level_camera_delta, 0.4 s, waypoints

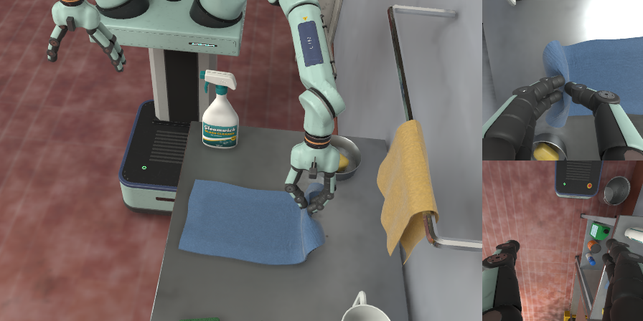R -366 885 1078, 0 100 0, 100 0 -9, 152, tips 0 -92 177, 15 90 178, -15 90 178. L 223 1030 737, 3 97 -26, -99 6 13, 1, tips 0 15 177, 15 -5 178, -15 -13 178. Camera 2033, 4 77 64, 100 -5 0

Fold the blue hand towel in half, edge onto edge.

R500500500 L421460510511500501499t500488496i500508497m500507498
